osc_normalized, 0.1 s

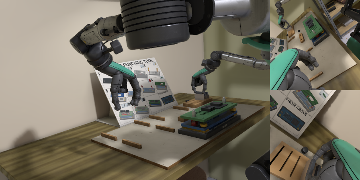R 613 -407 881, 4 0 -100, 100 -2 4, 22, tips 15 21 124, 16 72 126, 7 44 65, -9 41 57, -21 40 52. L 408 312 1001, -1 0 -100, 0 100 0, 48, tips 15 -15 124, 23 -78 125, 7 -78 126, -10 -40 66, -21 -39 59. Base. Camera -152 800 1178, 71 -67 -18, -70 -71 -9

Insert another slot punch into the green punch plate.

[-0.043, 0.071, 0.082, 0.000, 0.000, 0.000, 0.85, 0.000, 0.000, 0.000, 0.000, 0.000, 0.000, 0.000, 0.000, 0.000, 0.000, 0.000, 0.000, 0.000, 0.000, 0.000, 0.000, 0.000, 0.000, 0.000, 0.000, 0.000, -0.01, 0.000, 0.000, 0.000, 0.000, 0.000, 0.000, 0.000, 0.000, 0.000, 0.000, 0.000, 0.000, 0.000, 0.000, 0.000, 0.000, 0.000, 0.000]
